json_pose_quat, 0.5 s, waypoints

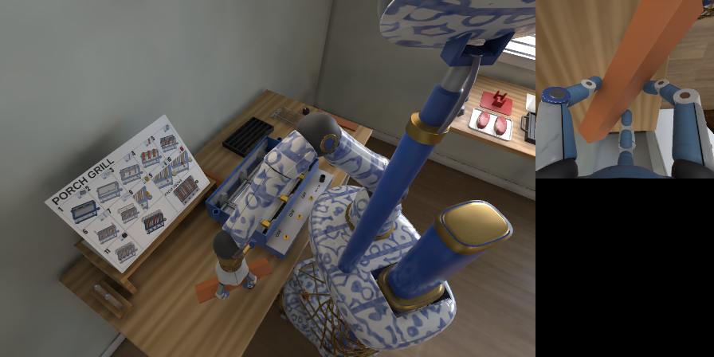R 14 479 130, 0 1 -100, -100 -10 0, 62, tips 0 -44 147, 30 21 145, -29 21 145. Base. Camera -313 508 1020, 59 -22 -77, -32 -95 3
{"arm": {"position": [0.014, 0.479, 0.130], "rotation": [0.004, -0.741, 0.671, 0.003], "gripper": 0.062, "thumb": [0.000, -0.044, 0.147], "index": [0.030, 0.021, 0.145], "middle": [-0.029, 0.021, 0.145]}, "base": [0.000, 0.000, 0.000]}

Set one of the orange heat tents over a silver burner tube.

{"arm": {"position": [0.113, 0.439, 0.180], "rotation": [0.002, -0.603, 0.798, -0.001], "gripper": 0.046, "thumb": [0.000, -0.030, 0.144], "index": [0.024, 0.014, 0.143], "middle": [-0.024, 0.012, 0.143]}}
